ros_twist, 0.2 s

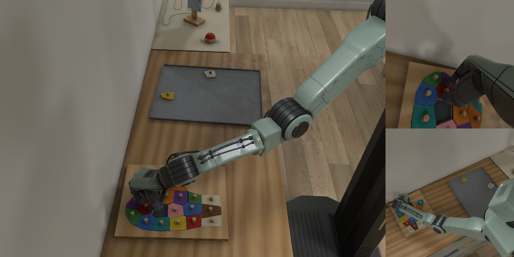R 758 283 39, 2 -1 -100, 86 -50 2, 7, tips 19 38 149, 21 75 150, 8 53 88, -13 49 79. Base. Camera 586 976 1046, 3 -72 -70, -100 -5 1

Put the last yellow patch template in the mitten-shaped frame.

twist: {linear: {x: 0.002, y: -0.020, z: 0.053}, angular: {x: 0.00, y: 0.00, z: 0.00}}
gripper: {position: 0.012}
thumb: {thumb_x: 0.000, thumb_y: -0.005, thumb_z: 0.000}
index: {index_x: 0.000, index_y: 0.000, index_z: 0.000}
middle: {middle_x: 0.000, middle_y: 0.000, middle_z: 0.000}
ring: {ring_x: 0.000, ring_y: 0.000, ring_z: 0.000}
cmd_vel: {linear: {x: 0.000, y: 0.000}, angular: {z: 0.00}}
